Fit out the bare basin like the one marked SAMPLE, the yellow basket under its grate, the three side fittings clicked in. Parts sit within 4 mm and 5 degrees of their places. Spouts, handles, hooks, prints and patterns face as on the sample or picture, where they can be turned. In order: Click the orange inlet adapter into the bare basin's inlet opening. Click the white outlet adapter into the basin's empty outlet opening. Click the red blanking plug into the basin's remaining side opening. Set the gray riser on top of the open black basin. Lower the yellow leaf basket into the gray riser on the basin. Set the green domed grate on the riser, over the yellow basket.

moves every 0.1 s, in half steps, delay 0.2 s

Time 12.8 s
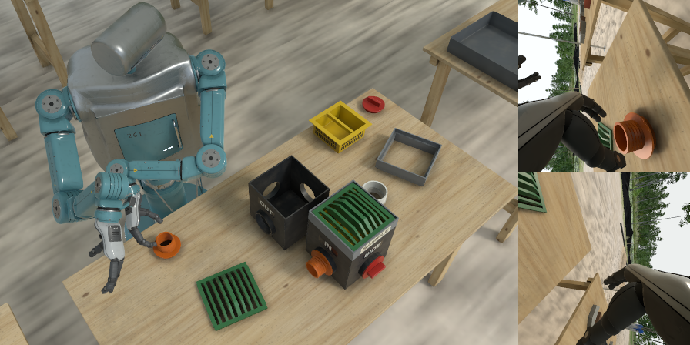C551 R392781401445577466553500415096t515488623i521606624m504606625e357791458 L411827457563577489517500598072t515497624i521410625m504410625e457788495

L510524497
L513536495e511528517
L515540495499500498500e510540524
L516540496e509542527
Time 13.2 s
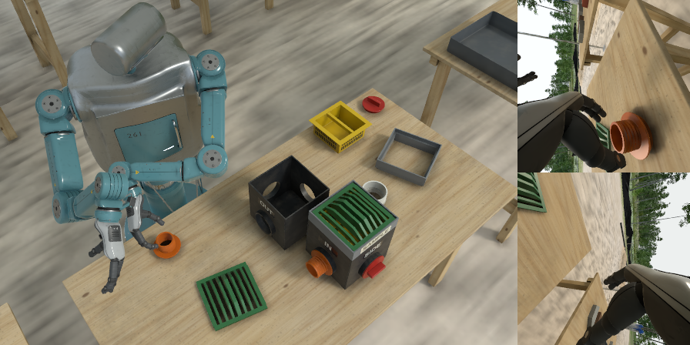C551 R392781401445577466553500415096t515488623i521606624m504606625e357791458 L412830457563577489518500598072t515497624i521410625m504410625e458789496

L514534497e508536525
L510530497e506528521
L508524498e504520516
L504514500e503512510
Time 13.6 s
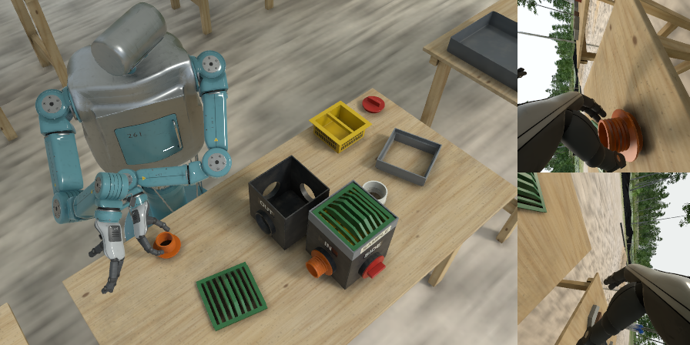C551 R392781401445577466553500415096t515488623i521606624m504606625e357791458 L416838456563576489517500598072t515497624i521410625m504410625e460797501

hold
L500500500
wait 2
Lt500494500i500505500m500505500
hold
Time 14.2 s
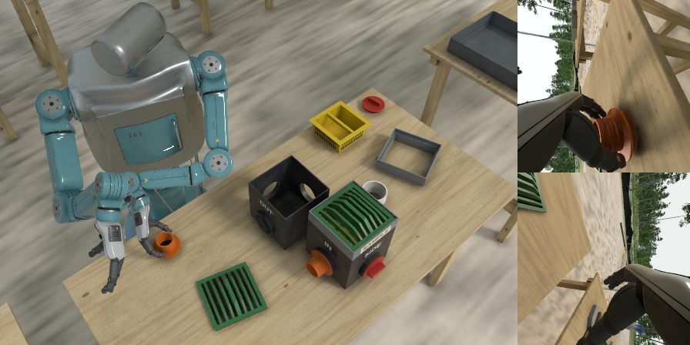C551 R392781401445577466553500415096t515488623i521606624m504606625e357791458 L416841456563576489518500598072t515497624i521410625m504410625e461800503

Lt500494500i500505500m500505500
Lt500495500i500505500m500505500
Lt500495500i500505500m500505500
Lt500496500i500505500m500505500
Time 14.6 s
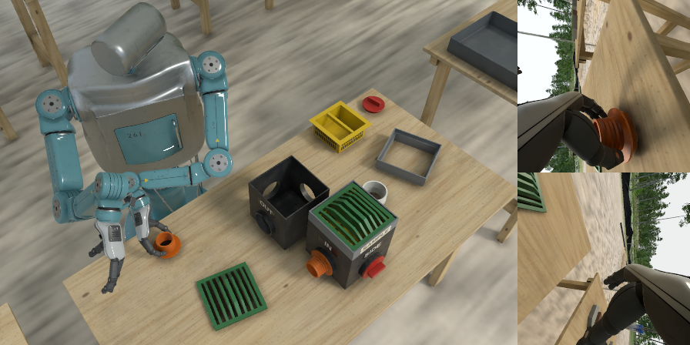C551 R392781401445577466553500415096t515488623i521606624m504606625e357791458 L416840456563576489518500598061t515491624i521415625m504415625e461800503

Lt500501500i500501500m500505500
Lt500492500i500505500m500502500
Lt502474496i500515498m500507498
Lt503458489i499525495m500512497
L500490500t504456486i499528493m500514496
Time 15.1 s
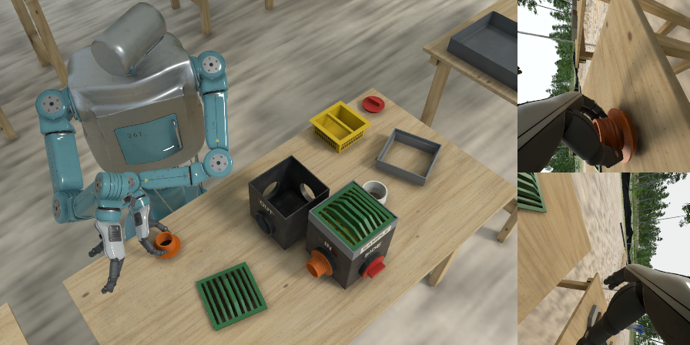C551 R392781401445577466553500415096t515488623i521606624m504606625e357791458 L416840456563576489518500598053t515488624i521420625m504420626e461800503

L500474500t504456485i499530492m500517495
L505452493501498506500i499531492
L516430483505494518500
L532420470506490526500e545458477
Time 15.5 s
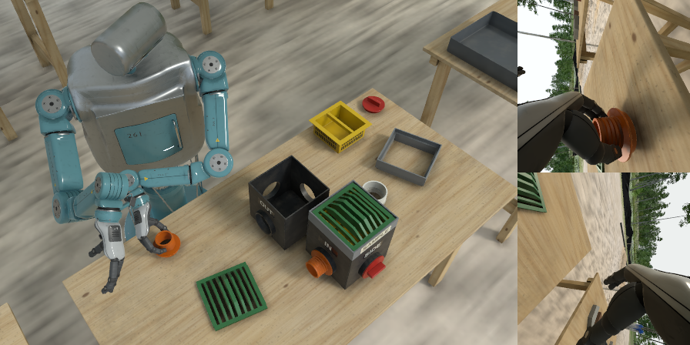C551 R392781401445577466553500415096t515488623i521606624m504606625e357791458 L416837456563577489517500598050t516485624i521420625m504420625e461799503

L546420458507486532500e556452478
L556424451507484535500e557462489
L564428449507482535500e560462494
L568428449506482533500e568444492
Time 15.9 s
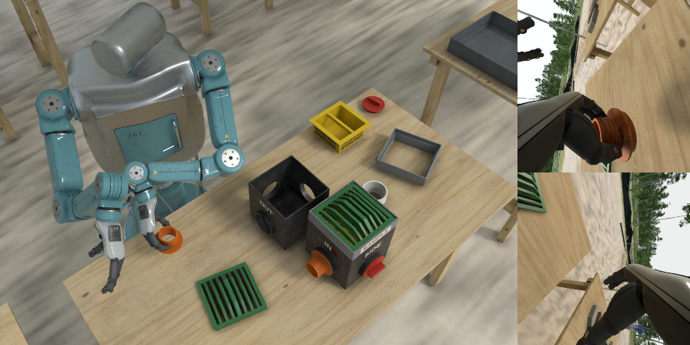C551 R392781401445577466553500415096t515488623i521606624m504606625e357791458 L423821449547588497510498600050t516485625i521420625m503420625e469792499

L572428452504482534500e574426491
L573428454504480534500e575420498
L573428454506480533500e563430504
L573428454507482535500e547450508
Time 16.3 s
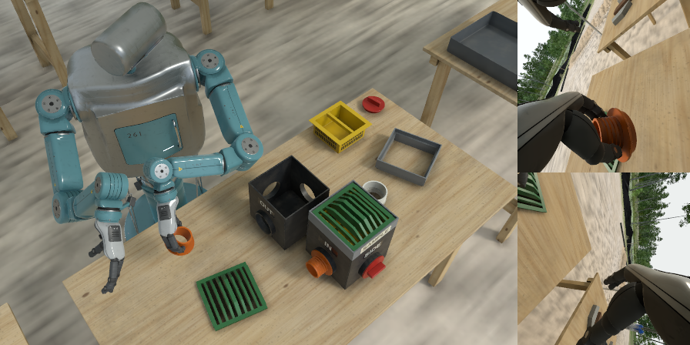C551 R392781401445577466553500415096t515488623i521606624m504606625e357791458 L437807439523597505497495600050t516485625i521420625m503420625e483781497

L572430456507482535500
L569434458507482532500
L561440462507482530500t502456485m501517496
L549452468504486525500
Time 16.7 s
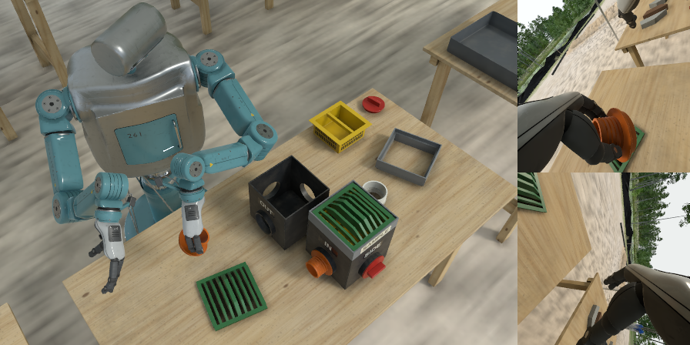C551 R392781401445577466553500415096t515488623i521606624m504606625e357791458 L451792430497599511486488598050t516485624i521420625m503420625e493769499

L534466478502490517500
L518480486503494510500
L506492495
L502498499500500500500
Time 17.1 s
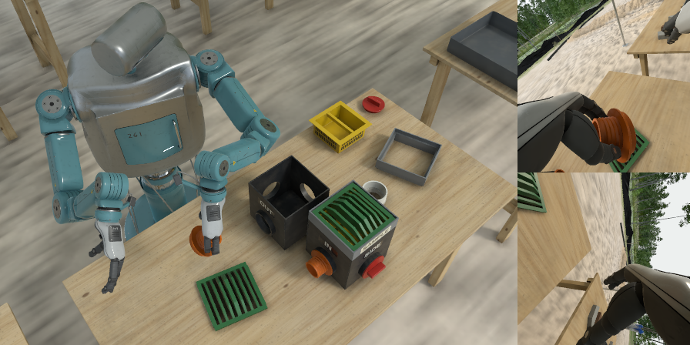C551 R392781401445577466553500415096t515488623i521606624m504606625e357791458 L459782424480597514479482596050t514485624i521421625m504420625e495764499

L500500500
hold
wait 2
B500502503
B499508510
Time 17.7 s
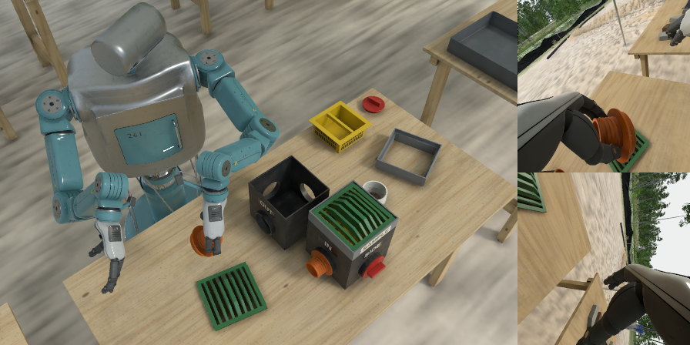C551 R392781401445577466553500415096t515488623i521606624m504606625e357791458 L460782424479597514479482596050t514485624i521421625m504420625e495764498

B499517521
Lt505456485 B498526532
B497535543
B496542552
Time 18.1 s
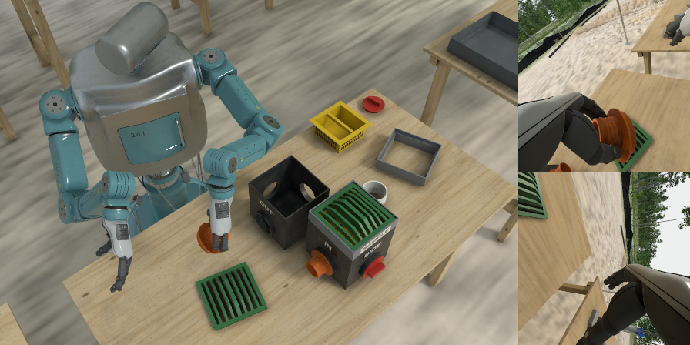C551 R397782401446577465555500416096t515488623i521606624m504606625e364791458 L464782426479597514477481595050t514485624i521421625m504420625e500764503

B495548560
B494553566
B493557571
B493560575
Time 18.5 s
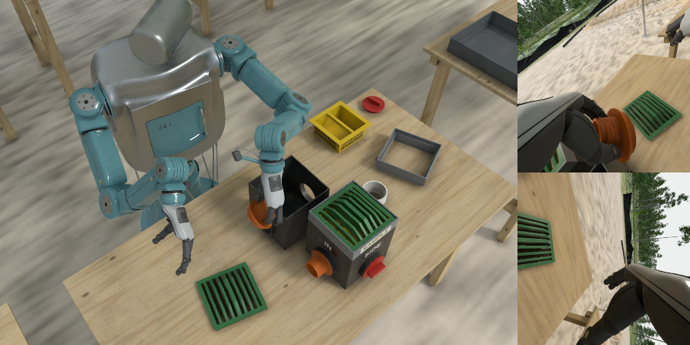C551 R441782414453577457568500426096t515488623i521606624m504606625e397791463 L503782449477597510461481590050t514485624i521421625m504420625e524764529

B492561577
B492561577
B492560575
B493557572
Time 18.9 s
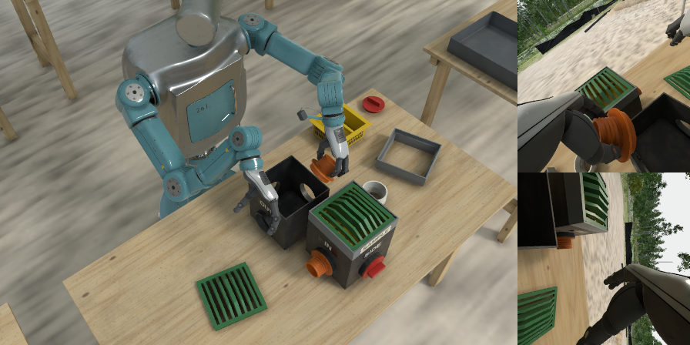C551 R497782442463576447583501444096t515488623i521606624m504606625e442791480 L550782490475597504442481579050t514485624i521421625m504420625e551764573

B494553567
B495549561
B495543554
B496535545
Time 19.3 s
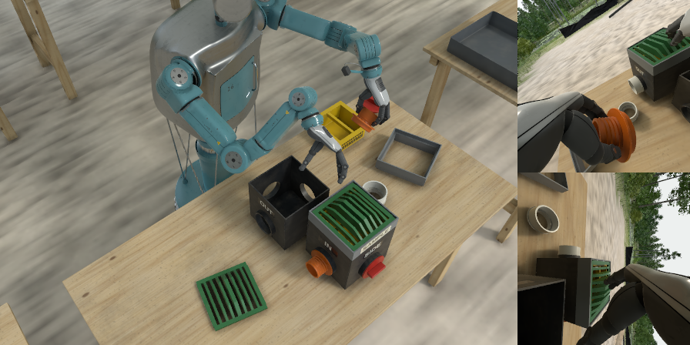C551 R544781481476576440593501464096t515488623i521606624m504606625e482791506 L584782540475597498426482564050t514485624i521421625m504420625e567764621

B498527535
B499519524
Lt506456485 B499511513
hold
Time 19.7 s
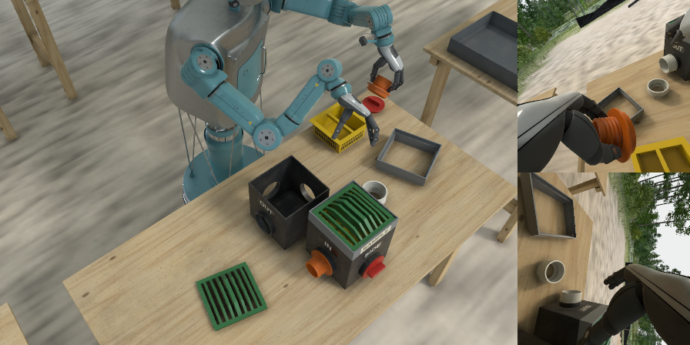C551 R567781509484576437597500476096t515488623i521606624m504606625e503791527 L599782573475597495418482554050t514485624i521421625m504420625e572764653

hold
hold
hold
hold
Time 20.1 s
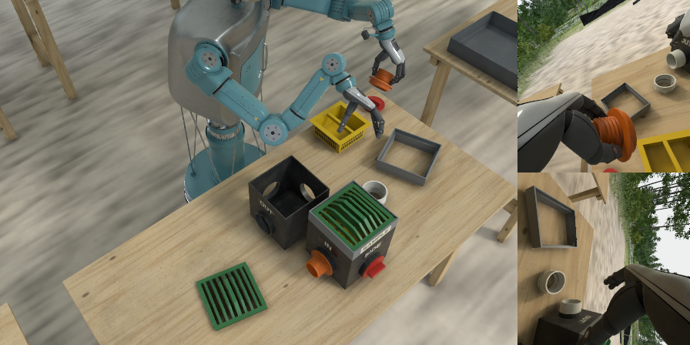C551 R572781516487576437598500480096t515488623i521606624m504606625e507791531 L602782581475597494416482551050t516485625i521421625m504420625e572764658

hold
hold
R508516496
R515534493
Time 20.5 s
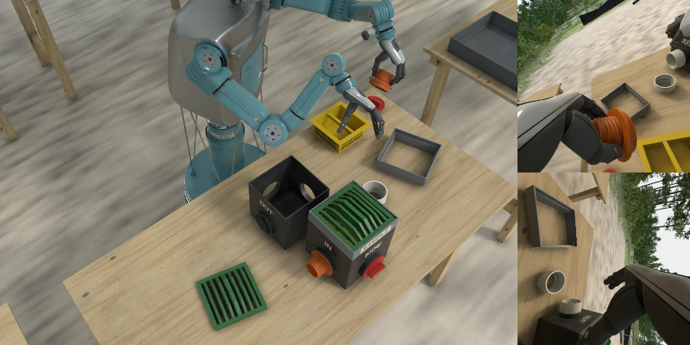C551 R572781516487577437598500480096t515488623i521606624m504606625e507791531 L602782581475597495416482551050t516485625i521421625m504420625e572764658

R528556486
R539574484500498500500
R549588481
R553594480501496498500
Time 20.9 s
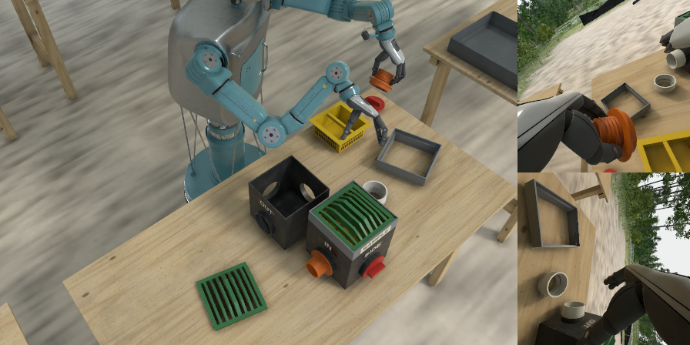C551 R576790514486577437598501479096t515488623i521606624m504606625e505794531 L602782581475597495416482551050t516485625i521421625m504420625e572764658

R553596480
R550598479
R540596478 Lt503456485
R526588479500496500500
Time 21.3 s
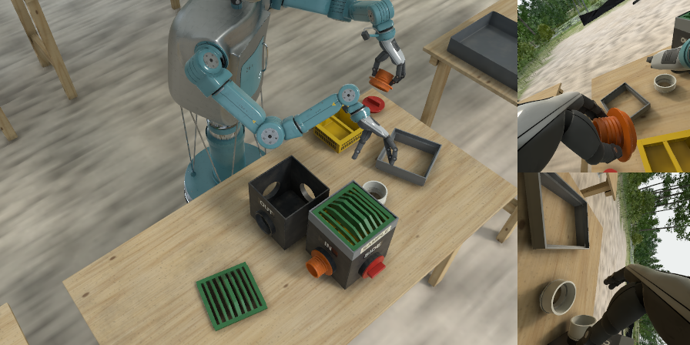C551 R587809510487577437598500481096t515488623i521606624m504606625e503798534 L602782581475597495416482551050t516485625i521421625m504420625e572764658

R514568484
R506546489
R502522494
hold
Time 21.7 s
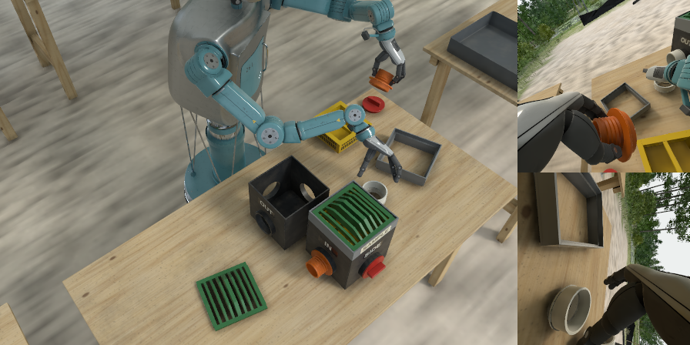C551 R592826506488577437598501482096t515488623i521606624m504606625e503799536 L602782581475597495416482551050t515485625i521421625m504420625e572764658

hold
hold
R498518495
R496534488499502497500
R493546483
